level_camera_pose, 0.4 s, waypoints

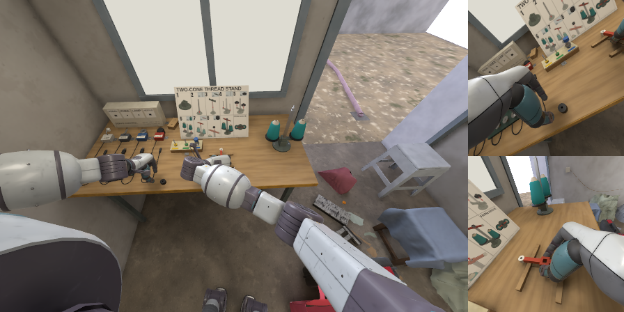R -67 730 561, -4 76 65, 100 1 4, 7, tips 21 38 152, 24 77 155, 9 54 84. L -384 676 430, -1 100 -1, 5 -1 -100, 19, tips 22 -30 153, 22 -86 155, 9 -54 93. Base. Camera 753, 0 78 63, 100 0 0
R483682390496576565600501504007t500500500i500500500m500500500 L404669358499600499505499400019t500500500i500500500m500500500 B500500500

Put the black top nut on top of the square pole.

R484671391496576565600501506000t501512497i501488497m500500495 L404669358499600499505499400020 B501500500
